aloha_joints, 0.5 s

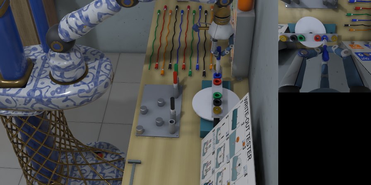R joints 4 49 10 53 -7 79 -54, 657 13 243, -1 2 -100, 53 85 1, 10, tips 0 -11 146, 13 7 146, -11 7 145. Torso joints 574. Base. Camera 544 -1331 1302, -11 72 -68, 99 8 -7
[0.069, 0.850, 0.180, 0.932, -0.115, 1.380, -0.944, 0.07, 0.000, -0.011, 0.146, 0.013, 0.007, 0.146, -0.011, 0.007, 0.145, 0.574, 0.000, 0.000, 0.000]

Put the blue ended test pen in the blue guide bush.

[0.071, 0.857, 0.180, 0.956, -0.114, 1.352, -0.944, 0.00, 0.000, 0.004, 0.137, -0.008, -0.004, 0.132, 0.009, -0.004, 0.131, 0.574, 0.000, 0.000, 0.000]
